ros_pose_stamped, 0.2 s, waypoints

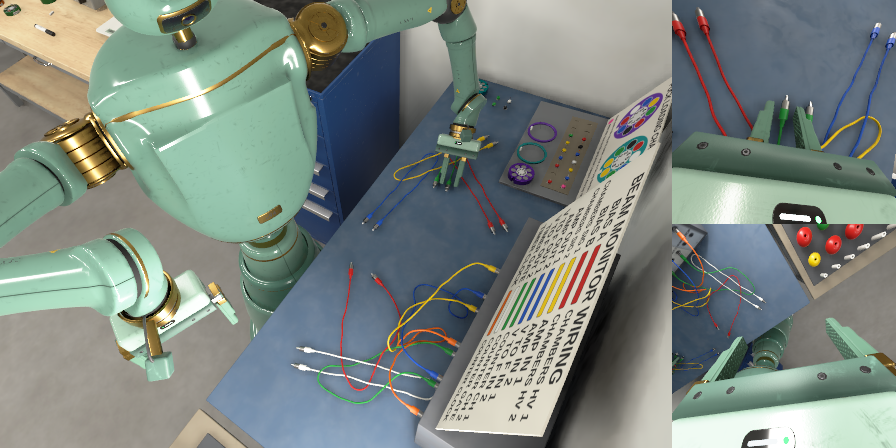R 419 -223 406, 0 0 -100, 0 -100 0, 110. L 210 492 17, 37 -55 -75, -82 -57 0, 28. Base. Camera 749 -115 993, -52 23 -82, 55 83 -11
right_pose: {position: {x: 0.4187, y: -0.2233, z: 0.4056}, orientation: {x: 1.000, y: 0.000, z: 0.000, w: 0.000}}
right_gripper: {position: 0.1100}
left_pose: {position: {x: 0.2104, y: 0.4915, z: 0.0170}, orientation: {x: 0.828, y: -0.435, z: 0.313, w: 0.167}}
left_gripper: {position: 0.0279}
base: {forward: 0.0000, left: 0.0000, turn_left: 0.000}

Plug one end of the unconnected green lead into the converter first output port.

right_pose: {position: {x: 0.4191, y: -0.2234, z: 0.4055}, orientation: {x: 1.000, y: 0.000, z: 0.000, w: 0.000}}
left_pose: {position: {x: 0.2106, y: 0.4909, z: 0.0125}, orientation: {x: 0.828, y: -0.435, z: 0.312, w: 0.167}}
